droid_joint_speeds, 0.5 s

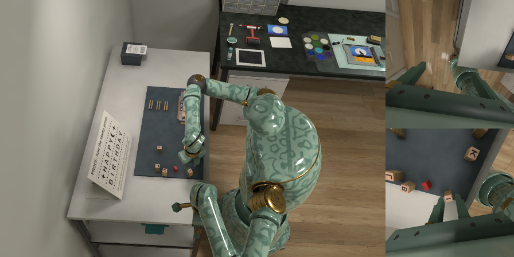R joints 111 10 -92 109 -118 106 -59, 403 21 896, 0 -1 -100, -82 -57 1, 27. L joints 132 77 -88 136 164 -133 111, 349 308 1011, 0 0 -100, 0 -100 0, 110. Torso joints 208. Base. Camera 397 752 2165, 1 -59 -80, -99 -11 7

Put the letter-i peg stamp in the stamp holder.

[-0.02, -0.05, -0.02, -0.05, -0.01, -0.02, -0.01, 0.76, 0.00, 0.01, 0.00, 0.00, 0.00, 0.00, -0.01, 0.00, 0.000, 0.000, 0.000, 0.000]
